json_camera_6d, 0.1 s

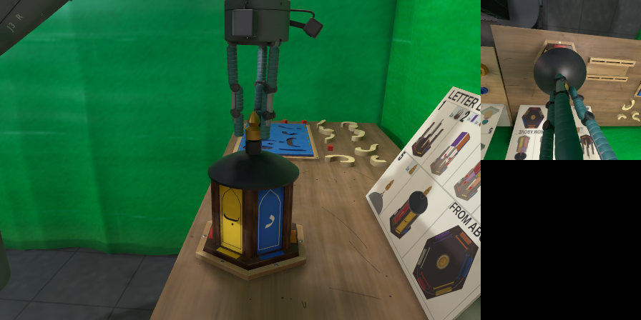R 23 -55 621, -1 95 32, -66 -25 71, 36. Base. Camera 383, 0 -94 -34
{"arm": {"position": [0.023, -0.055, 0.621], "rotation": [-0.749, 0.201, -0.631, -0.662, -0.246, 0.708], "gripper": 0.036}, "base": [0.000, 0.000, 0.000]}

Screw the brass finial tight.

{"arm": {"position": [0.023, -0.055, 0.621], "rotation": [-0.348, 0.292, -0.891, -0.938, -0.110, 0.330], "gripper": 0.036}, "base": [0.000, 0.000, 0.000]}
